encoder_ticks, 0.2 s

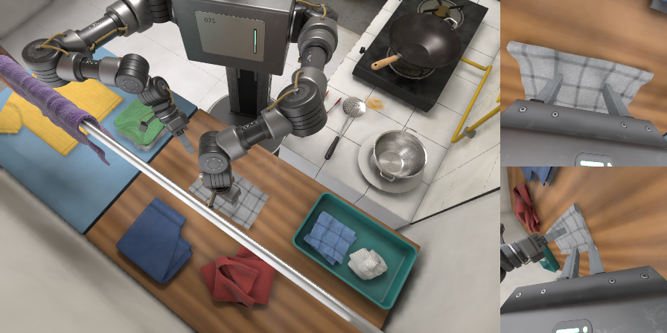R joints 97 33 -91 136 -61 -27 48, 472 -69 870, 44 51 -74, -48 -57 -67, 18. L joints 106 3 -117 75 -69 22 -40, 590 74 811, 0 0 -100, -37 -93 0, 74. Torso joints 576. Base. Camera 841 224 1751, -37 -9 -93, -22 98 -1
3150,2429,1008,3593,1357,1737,2589,18,3260,2085,720,2905,1265,2299,1598,74,576,0,0,2048

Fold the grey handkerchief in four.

3150,2429,1008,3593,1357,1737,2588,18,3258,2109,734,2959,1264,2275,1629,74,576,0,0,2048
